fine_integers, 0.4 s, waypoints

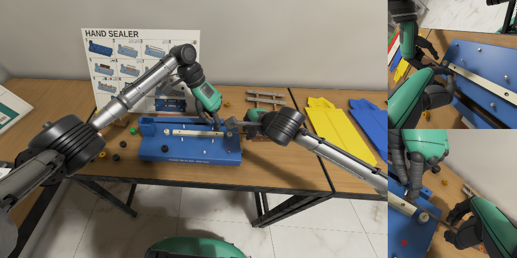R 492 -144 53, 9 -1 -100, 100 -3 9, 16, tips 15 31 124, 24 62 125, 6 63 125, -10 41 66, -21 39 60. L 538 5 66, 15 9 -98, 45 88 15, 0, tips 33 -78 94, 29 -109 121, 5 -40 64, -10 -37 58, -22 -37 55. Base. Head 4 43. Camera 151 6 496, 61 6 -79, 8 -100 -1
49182,-14402,5252,22076,21403,924,1616,1482,3127,12427,2377,6214,12521,616,6272,12479,-982,4056,6607,-2146,3904,5999,53791,482,6588,7191,29218,1887,0,3291,-7815,9410,2862,-10933,12134,509,-3984,6423,-965,-3726,5821,-2201,-3734,5453,0,0,0,774,7456

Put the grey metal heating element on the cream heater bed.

49181,-14158,5094,22400,21234,897,1572,1497,3119,12425,2378,6207,12522,614,6279,12476,-989,4086,6610,-2127,3904,6010,53816,487,6472,7194,29200,1939,0,3336,-7764,9446,2876,-10834,12171,512,-3986,6413,-972,-3724,5809,-2162,-3749,5485,5,21,3,774,7453
